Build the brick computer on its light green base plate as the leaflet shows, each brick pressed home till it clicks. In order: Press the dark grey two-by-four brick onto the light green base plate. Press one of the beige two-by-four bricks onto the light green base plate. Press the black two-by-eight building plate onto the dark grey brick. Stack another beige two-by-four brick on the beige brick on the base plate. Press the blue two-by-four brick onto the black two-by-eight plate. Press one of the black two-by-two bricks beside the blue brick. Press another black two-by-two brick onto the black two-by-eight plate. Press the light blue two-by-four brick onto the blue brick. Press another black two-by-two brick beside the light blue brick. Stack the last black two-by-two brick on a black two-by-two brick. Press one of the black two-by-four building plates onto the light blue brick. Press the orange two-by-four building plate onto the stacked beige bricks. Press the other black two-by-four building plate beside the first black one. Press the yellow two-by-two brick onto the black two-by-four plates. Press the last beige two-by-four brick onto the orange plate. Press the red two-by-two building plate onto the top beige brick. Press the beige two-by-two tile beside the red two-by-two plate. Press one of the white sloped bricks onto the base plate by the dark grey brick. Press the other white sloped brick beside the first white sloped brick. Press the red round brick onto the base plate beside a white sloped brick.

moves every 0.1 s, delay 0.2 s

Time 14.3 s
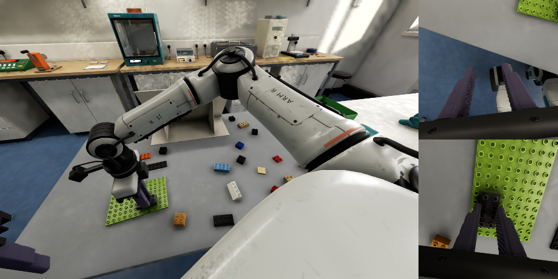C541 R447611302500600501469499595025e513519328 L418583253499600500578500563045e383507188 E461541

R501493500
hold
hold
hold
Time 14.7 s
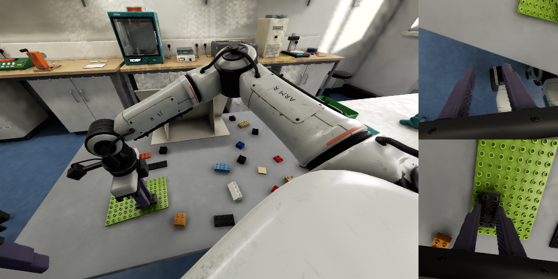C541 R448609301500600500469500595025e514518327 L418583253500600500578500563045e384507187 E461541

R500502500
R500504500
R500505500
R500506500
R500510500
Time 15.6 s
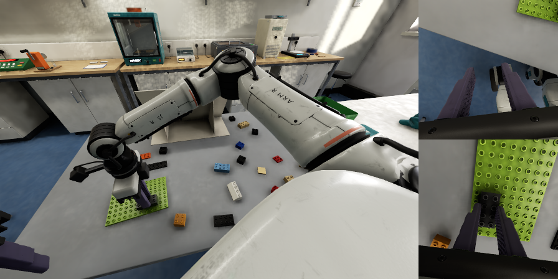C541 R448612302500600500469500595025e513520328 L418583253499600500578500563045e384507187 E461541

R500520500
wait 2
R500510500
R500502500
R500500500
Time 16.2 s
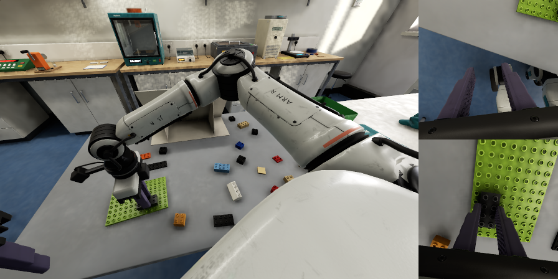C541 R448612302500600500469500595025e513520328 L418583253499600500578500563045e383507188 E461541

hold
hold
hold
R500500500500500500520
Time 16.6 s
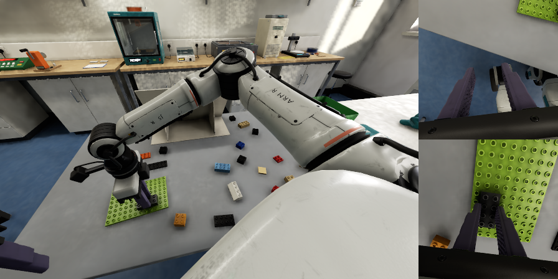C541 R448612301500600500469500595025e514519328 L418583253500600500578500563045e384507187 E461541

hold
hold
hold
hold
hold
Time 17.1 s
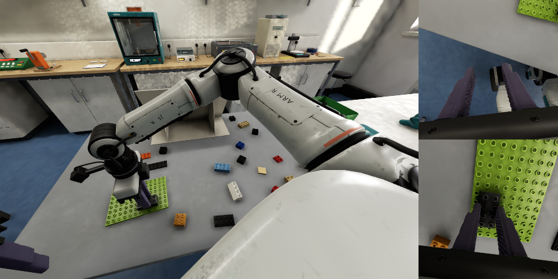C541 R448612301500600500469500595045e514519328 L418583253500600500578500563045e384507187 E461541

R501499501
R506494502500503500500
R515490503500506500500
R531489507500513500500
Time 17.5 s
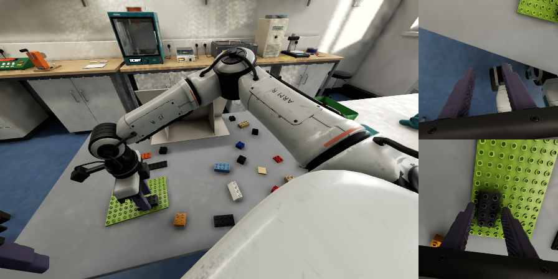C541 R449611302500600500470500595045e514519328 L418583253500600500578500563045e384507187 E461541

R547490512500520500500e544484513
R556493514500523500500e553486513
R559495514500524500500e558491510
R560496515499525499500e562495506
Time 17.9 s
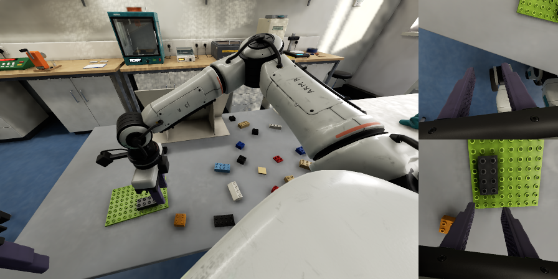C541 R465607306499600500493500600045e527514332 L418583253500600500578500563045e384507187 E461541

R561497515499525499500e564499501
R561496515500525499500
R561496515500525499500
R561496515500525498500e573525484
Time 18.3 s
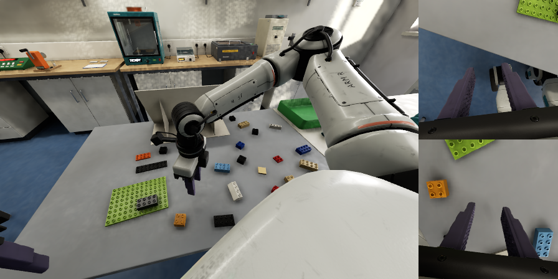C541 R495604313499600500535500594045e563512334 L418583253500600500578500563045e384507187 E461541

R561496515500525498500
R561497515500525499500
R561496515500524499500
R562496515500524498500
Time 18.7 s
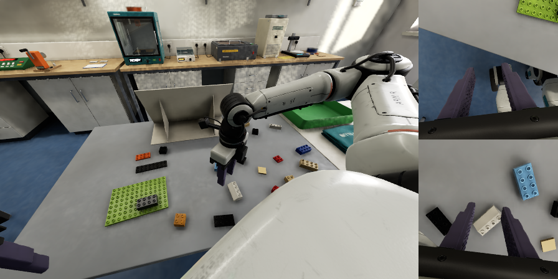C541 R521602319498600500568501574045e597526322 L418583253500600500578500563045e384507187 E461541

R562497515500525498500
R562496514500525498500
R562496511500523498500e524526447
R562497503499519498500e523509444
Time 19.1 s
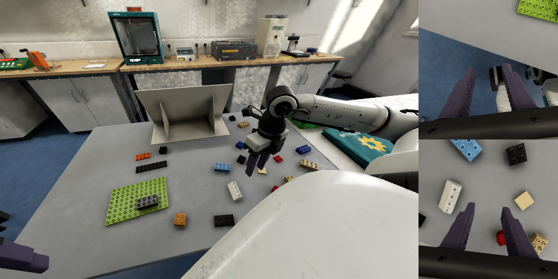C541 R548600326498600500590502544045e618546298 L418583253500600500578500563045e384507187 E461541

R561498494499515498500e521494441
R554505485500508498500e516486440
R544514481e510484444
R527524486e505483463
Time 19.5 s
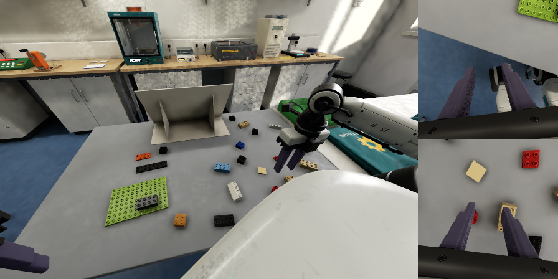C541 R573601323498600500597502523045e626546271 L418583253500600500578500563045e384507187 E461541

R512529494
R504524499
R502515500 L500500500
hold
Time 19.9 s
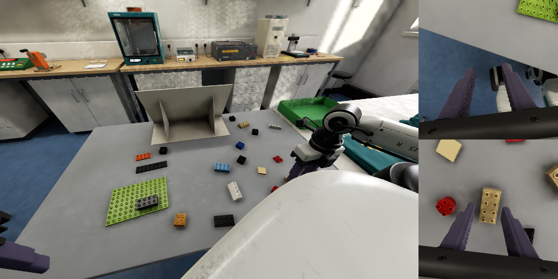C541 R580611319500600500597501523045e628542261 L418584253500600500578500563045e384507187 E461541

R500501499
hold
hold
R500501501500500500460
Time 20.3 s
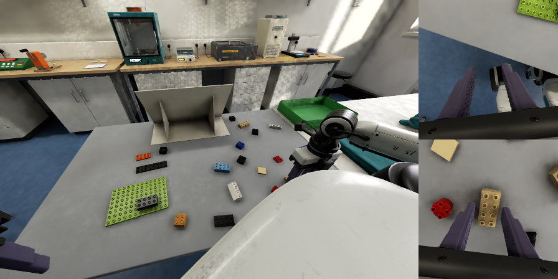C541 R581613319500600500597500523045e628542261 L418583253500600500578500563045e384507187 E461541

R500501502500500500460
R500500501500499500460
R500500500500500500467
hold
hold
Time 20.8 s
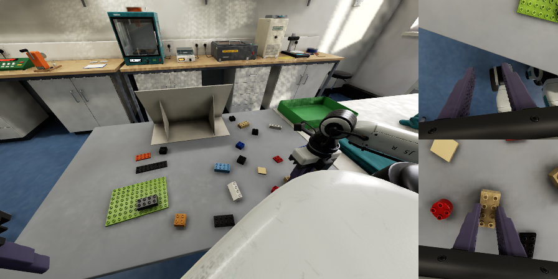C541 R581614320500600500597500524025e628542261 L418583253500600500578500563045e384507187 E461541

hold
R500499500
R498492501
R494484502
R479478505500499500500e499502522
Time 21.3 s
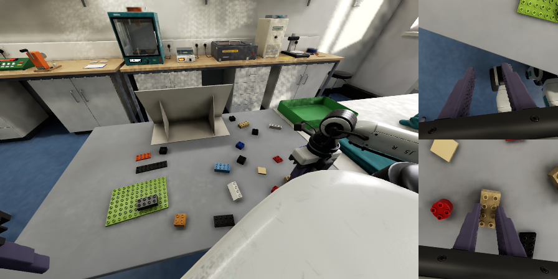C541 R580612320500600500597500523025e628541262 L418583253500600500578500563045e384507187 E461541

R463476509e497501541
R451484513e491496559
R444494513500499500500e482492568
R441498512e477489567
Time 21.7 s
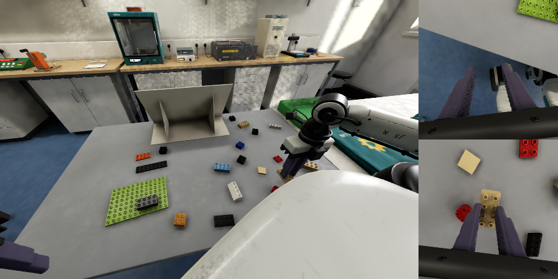C541 R566603323500600500597500524025e626541279 L418583253500600500578500563045e384507187 E461541

R440499509500499501500
R440499503
R440499498
R440500492500499501500
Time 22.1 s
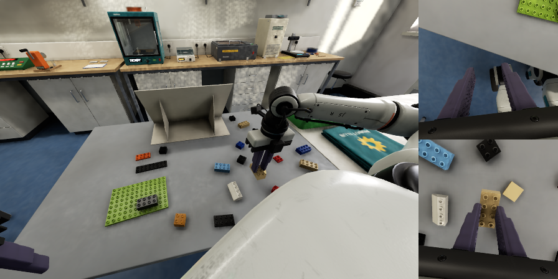C541 R539602327501600500597499525025e611535309 L418583253500600500578500563045e384507187 E461541

R441500488e448487543
R442499485500499501500
R442499485
R441500484500499501500
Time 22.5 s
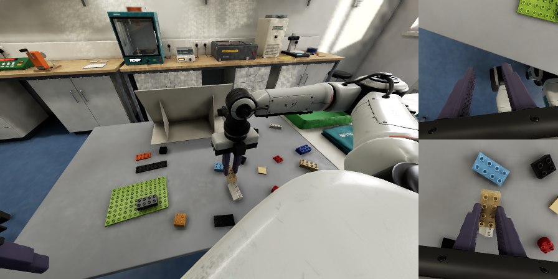C541 R516602323501600500597499526025e594531325 L418583253499600500578500563045e384507187 E461541

R442500484
R442499484
R441499485500499502500e439495505
R442499485e440495499
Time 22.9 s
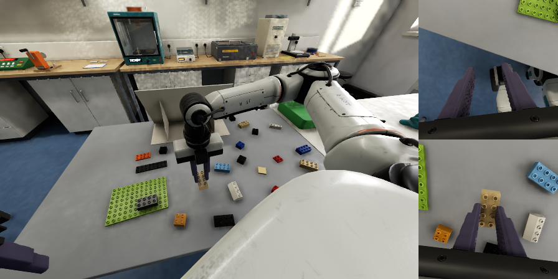C541 R490602316501600500596499527025e565528337 L418583253499600500578500563045e384507187 E461541

R442499485500499501500
R442500485
R442499486
R442499486501499502500
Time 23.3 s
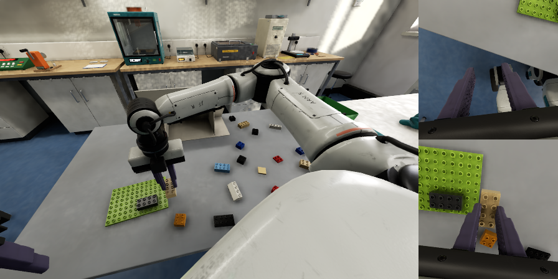C541 R461602307501600499596499528025e530527335 L418583253499600500578500563045e384507187 E461541

R442500486
R443501486500499501500
R446502487500499501500
R455508490
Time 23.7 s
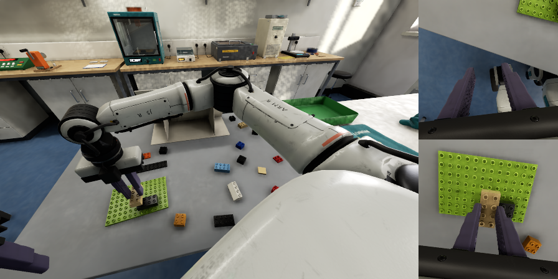C541 R439602301501600500596499529025e512528328 L418583253499600500578500563045e384507187 E461541

R466514493
R481515498
R494511502
R500506503
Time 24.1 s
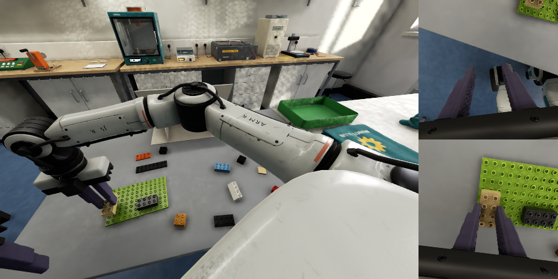C541 R421607296501600500595499530025e493532313 L418583253500600500578500563045e384507187 E461541

hold
hold
R500500501
R500501501
R500504500
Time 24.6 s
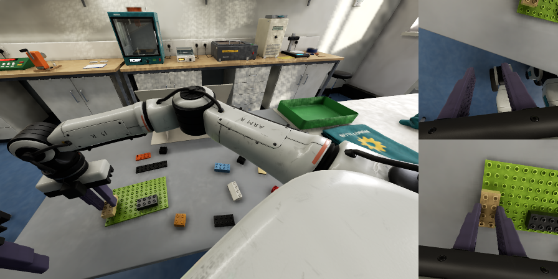C541 R420608297500600500595500530025e493533313 L418583253500600500578500563045e384507187 E461541

R499507500
R499507500
R500507500
R500509500
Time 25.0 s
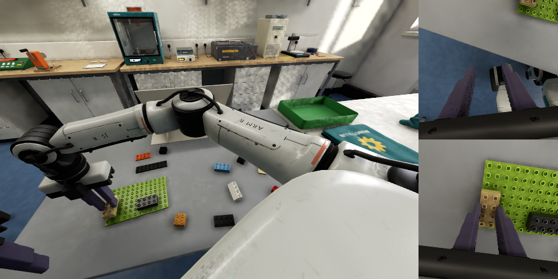C541 R420611297500600500595500530025e493534313 L418583253500600500578500563045e384507187 E461541

R500514500
R501519500
R501523500
hold
